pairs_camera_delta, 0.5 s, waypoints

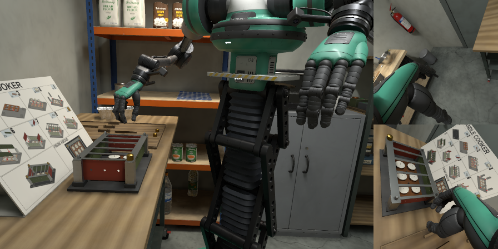R -209 -22 918, -5 97 24, -67 15 -73, 28, tips 16 25 125, 24 68 126, 6 68 126, -10 41 66, -21 39 60. L 217 -19 427, -3 97 24, 66 -16 73, 96, tips 15 12 123, 21 -106 124, 4 -106 125, -13 -107 122, -28 -104 102. Base. Camera 1191, 3 -97 -24

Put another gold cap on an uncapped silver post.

R: position x=-101 y=-20 z=+67 rotation rx=+0.0 ry=+6.6 rz=+1.6 grip=-1 thumb thumb_x=+0 thumb_y=+0 thumb_z=+0 index index_x=+0 index_y=+0 index_z=+0 middle middle_x=+0 middle_y=+1 middle_z=+0 ring ring_x=+0 ring_y=+0 ring_z=+0 little little_x=+0 little_y=+0 little_z=+0 | L: position x=+0 y=+0 z=+0 rotation rx=+0.1 ry=+0.0 rz=+0.0 | base forward=+0 left=+0 turn_left=+0.0
